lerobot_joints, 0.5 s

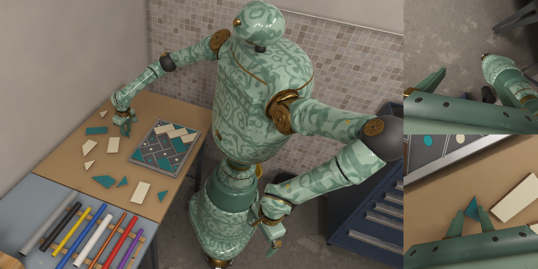R joints 49 43 -65 72 88 -87 -77, 484 -341 819, 0 0 -100, 78 62 0, 33. L joints 2 126 -46 138 93 -37 46, 212 441 997, 0 0 -100, -1 -100 0, 110. Torso joints 406. Base. Camera 599 713 1808, -33 -64 -69, -92 39 8
{"right_j1.pos": 49.3, "right_j2.pos": 43.5, "right_j3.pos": -64.9, "right_j4.pos": 72.5, "right_j5.pos": 87.8, "right_j6.pos": -87.3, "right_j7.pos": -76.8, "right_grip.pos": 30, "left_j1.pos": 1.6, "left_j2.pos": 125.8, "left_j3.pos": -46.3, "left_j4.pos": 137.7, "left_j5.pos": 92.8, "left_j6.pos": -37.1, "left_j7.pos": 45.6, "left_grip.pos": 100, "t1.pos": 406.3, "forward.pos": 0.0, "left.pos": 0.0, "turn_left.pos": 0.0}

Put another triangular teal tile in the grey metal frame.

{"right_j1.pos": 49.9, "right_j2.pos": 48.4, "right_j3.pos": -65.5, "right_j4.pos": 84.7, "right_j5.pos": 90.4, "right_j6.pos": -92.4, "right_j7.pos": -74.9, "right_grip.pos": 21, "left_j1.pos": 1.6, "left_j2.pos": 125.8, "left_j3.pos": -46.3, "left_j4.pos": 137.7, "left_j5.pos": 92.8, "left_j6.pos": -37.0, "left_j7.pos": 45.5, "left_grip.pos": 100, "t1.pos": 406.3, "forward.pos": 0.0, "left.pos": 0.0, "turn_left.pos": 0.0}
